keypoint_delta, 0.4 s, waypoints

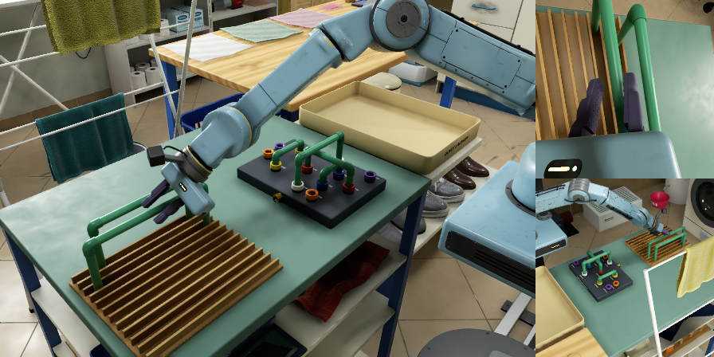R -205 482 660, -74 61 -28, -63 -49 60, 26. Camera 612, 0 54 84, 100 0 0

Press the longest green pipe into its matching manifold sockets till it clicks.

R495512499499499500499499499
